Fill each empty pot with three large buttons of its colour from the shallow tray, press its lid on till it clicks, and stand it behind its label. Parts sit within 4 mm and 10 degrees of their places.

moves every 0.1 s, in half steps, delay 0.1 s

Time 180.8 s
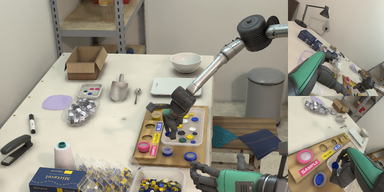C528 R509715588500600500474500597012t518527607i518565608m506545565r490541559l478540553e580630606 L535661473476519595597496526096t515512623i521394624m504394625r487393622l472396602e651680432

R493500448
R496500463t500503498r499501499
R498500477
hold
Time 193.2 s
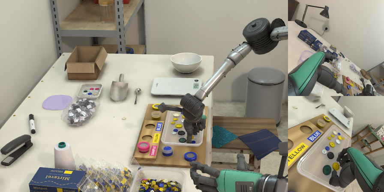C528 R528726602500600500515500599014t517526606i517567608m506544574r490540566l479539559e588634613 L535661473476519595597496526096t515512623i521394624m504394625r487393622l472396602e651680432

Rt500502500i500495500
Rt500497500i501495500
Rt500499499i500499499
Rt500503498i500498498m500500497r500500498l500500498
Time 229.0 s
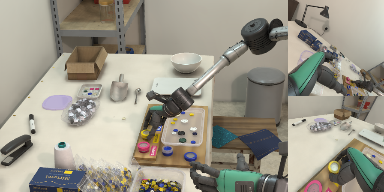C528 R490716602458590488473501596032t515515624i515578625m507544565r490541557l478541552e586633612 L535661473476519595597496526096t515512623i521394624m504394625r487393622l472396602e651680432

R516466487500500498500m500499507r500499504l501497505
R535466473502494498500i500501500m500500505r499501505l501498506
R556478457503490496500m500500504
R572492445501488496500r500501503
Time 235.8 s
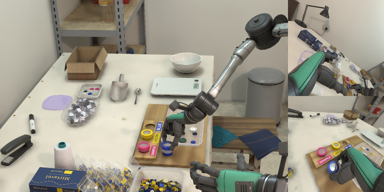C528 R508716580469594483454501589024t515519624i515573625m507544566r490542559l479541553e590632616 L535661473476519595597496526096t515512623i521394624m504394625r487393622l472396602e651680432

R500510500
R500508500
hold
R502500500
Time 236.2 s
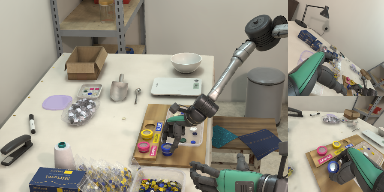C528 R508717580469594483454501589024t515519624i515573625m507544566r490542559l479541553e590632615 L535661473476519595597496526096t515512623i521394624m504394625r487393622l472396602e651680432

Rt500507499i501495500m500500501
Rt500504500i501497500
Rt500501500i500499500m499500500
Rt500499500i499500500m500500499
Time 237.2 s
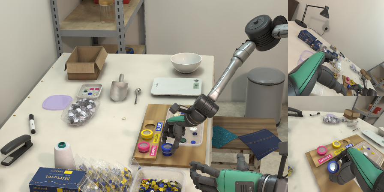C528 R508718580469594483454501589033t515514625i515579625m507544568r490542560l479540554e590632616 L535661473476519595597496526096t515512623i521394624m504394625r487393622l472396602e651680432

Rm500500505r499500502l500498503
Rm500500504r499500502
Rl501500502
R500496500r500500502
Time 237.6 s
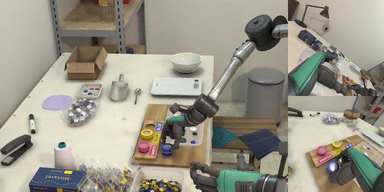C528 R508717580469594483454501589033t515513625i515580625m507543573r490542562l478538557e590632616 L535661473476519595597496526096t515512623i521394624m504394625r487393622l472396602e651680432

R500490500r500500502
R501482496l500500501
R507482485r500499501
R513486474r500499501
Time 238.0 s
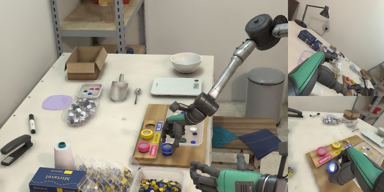C528 R508715579469594483454501589033t515513625i515580625m507543574r490542564l479539559e590631616 L535661473476519595597496526096t515512623i521394624m504394625r487393622l472396602e651680432

R513492470
R513498470r500499501
R510504477
R506508487
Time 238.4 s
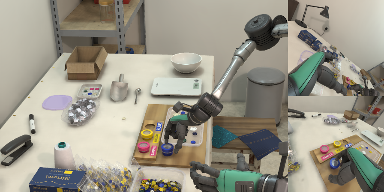C528 R511714573469594483455500589033t515513625i515580625m507543574r490540566l479538559e589632615 L535661473476519595597496526096t515512623i521394624m504394625r487393622l472396602e651680432

R505512495
R502514498
R502520498
R502524498
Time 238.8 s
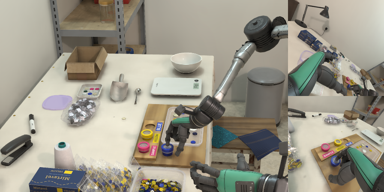C528 R511715572468593484455500589034t515513625i515580625m507543574r490540566l479538559e588633614 L536661473476519595597496526096t515512623i521394624m504394625r487393622l472396602e651680432

R502528500498500498500
R502532500
hold
hold
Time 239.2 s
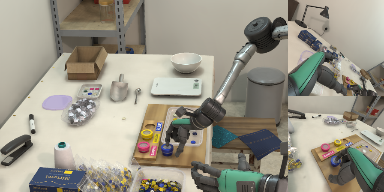C528 R511715572466593486455497589034t515513625i516580625m507543574r490540566l479538559e588634613 L536661473476519595597497526096t515512623i521394624m504394625r487393622l472396602e651680432

hold
R502522500
R502514500
R502504500i498500501e499490504
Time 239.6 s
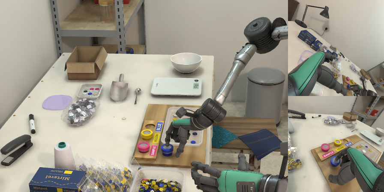C528 R511715572467593486455498589034t515513625i516581625m507543574r490540566l479538559e588634614 L536661473476519595597496526096t515512623i521394624m504394625r487393622l472396602e651680432

R500496502
R496492511
R490492523i499499500
R482494531i501500500
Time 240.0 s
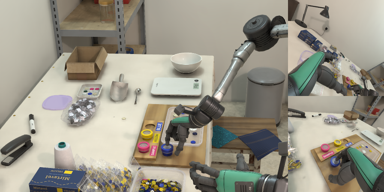C528 R510714574468593484455500589034t515513625i514580626m507543574r490540566l479538559e589631615 L535661473476519595597496526096t515512623i521394624m504394625r487393622l472396602e651680432

R480502535
R485514528
R494522513
R499520504
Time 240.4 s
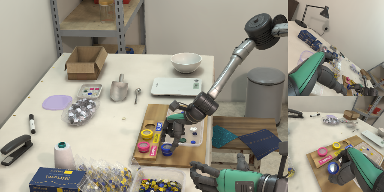C528 R507716580469594484455501589034t515513625i515580626m507543574r490540566l479538559e589632615 L535661473476519595597496526096t515512623i521394624m504394625r487393622l472396602e651680432

R500514500
hold
hold
R500500500
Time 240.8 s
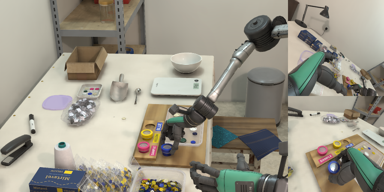C528 R507718580469593484455500589034t515513625i515580626m507543574r490540566l479538559e589632615 L535661473476519595597496526096t515512623i521394624m504394625r487393622l472396602e651680432

hold
Rt500503500i500497500
R502500500500502500500t500505500i500494500
R502500500500506500500t500505500
Rt500504500i500494500
Rt500504500i500493500
Rt500500499i500493500
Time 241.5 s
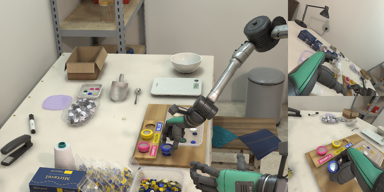C528 R507718580468593484457500590025t515518625i515573626m507543574r490540566l479538559e589633614 L535661473476519595597496526096t515512623i521394624m504394625r487393622l472396602e651680432

Rt500503499i500495499
Rt501509499i501492498m500500498r500500498l500501499
R500498500t501515498i501489497m500500497r500500497l501500497
R500492500500498500500t501514498m500500497l501501497
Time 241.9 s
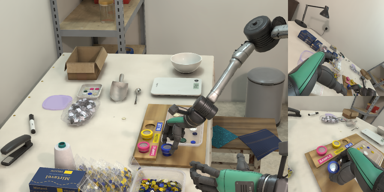C528 R508718580468594484457500590024t515519624i515571626m507543572r490540563l479539557e589633614 L535661473476519595597496526096t515512623i521394624m504394625r487393622l472396602e651680432

R498482502500496500500t501514498i502488497m500500497r500500497
R496470511500498500500m500500497r500500497l501501498
R495464528500502500500m500500497l500500498
R491474553500506500500t500512498m500500497r500500497l500500498
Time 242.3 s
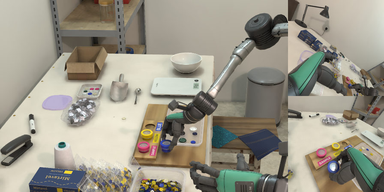C528 R507713582468594484456500590023t515519624i516571625m507543569r490540561l479540555e591630617 L535661473476519595597496526096t515512623i521394624m504394625r487393622l472396602e651680432

R485488575500508500500
R481496586500508500500m500500497r500501497l500501498
R483498588500508500500
R483498590500510500500
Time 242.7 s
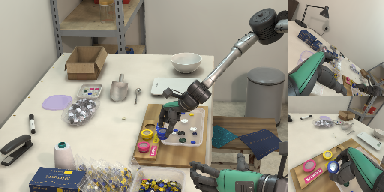C528 R503712602468594486462501593023t515519624i516571625m507543565r490541558l478541552e595628621 L535661473476519595597496526096t515512623i521394624m504394625r487393622l472396602e651680432

R483498586500510500500t502512498m500501498r500501499l500501499
R487498577502510502500
R489500563502508502500
R490500547500506500500t501513498m500501499r500501499l500501499
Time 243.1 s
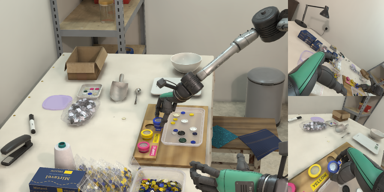C528 R501711616466593488468500595024t516519624i516571625m507544563r490542557l478541552e597627622 L535661473476519595597496526096t515512623i521394624m504394625r487393622l472396602e651680432

R495498532500506500500
R497498516
hold
hold
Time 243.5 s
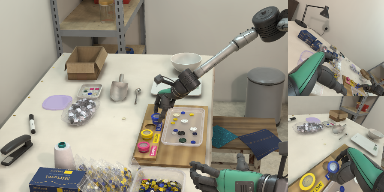C528 R500711621466593489470500596024t516519625i516571625m507545563r490543556l478542551e597627622 L535661473476519595597496526096t515512623i521394624m504394625r487393622l472396602e651680432

hold
R488502500e485498491
R473506502
R467508503
R475512502
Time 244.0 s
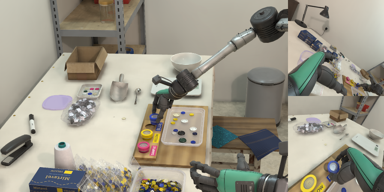C528 R496712621466593489470500596024t516519625i516571625m507545563r490543556l478542551e593628619 L535661473476519595597496526096t515512623i521394624m504394625r487393622l472396602e651680432

R486512502
R494512501
R498510500
R500508500
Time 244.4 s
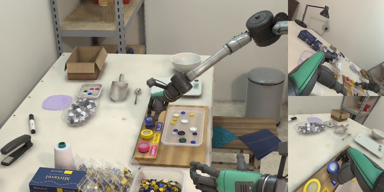C528 R493715621466593489470500595024t516519625i516571625m507545563r490543556l478542551e590629617 L535661473476519595597496526096t515512623i521394624m504394625r487393622l472396602e651680432

R500508500
R500508500
R500508500
R502506500
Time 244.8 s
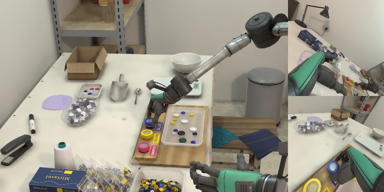C528 R493717621466593489470500596024t516519625i516571625m507545563r490543556l478542551e590630616 L535661473476519595597496526096t515512623i521394624m504394625r487393622l472396602e651680432

R502504500
hold
R500500500
hold
Rt500510498i500491498
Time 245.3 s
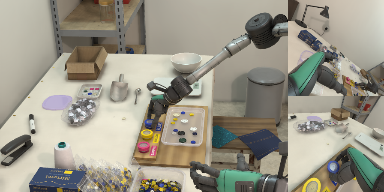C528 R493718621466593489470500596024t516519625i516571625m507545563r490543556l478542551e590631616 L535661473476519595597496526096t515512623i521394624m504394625r487393622l472396602e651680432

R500500500500502500500t500503500i500497500
R500500500500504500500t500499500i500501500
R500500500500504500500t500499500i501501500
Rt500498500i500502500
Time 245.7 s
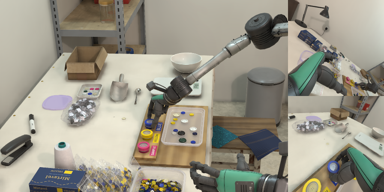C528 R493718621466593490472500596027t515517625i516573625m507545563r490543556l478542551e590631616 L535661473476519595597496526096t515512623i521394624m504394625r487393622l472396602e651680432

Rt500498500i500502500
R500498500t500495500i500506500m500499502r500499501l500499501
R500486500500498500500t500490500i500511500m500499505r500497503l501497503
R500472500500496500500t500486500i500515500m500500506r500498506l501497504
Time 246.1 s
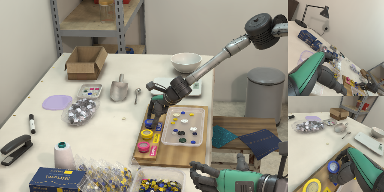C528 R493716621466593490472500596038t515510625i515582626m507544566r490540558l478540553e590630616 L535661473476519595597496526096t515512623i521394624m504394625r487393622l472396602e651680432

R502454500t500487500i500515500m500500506l501499505
R506440501m500500506r500500503l500500503
R522428504m500499505r500500502l500500502
R543424507r500500502l500500502
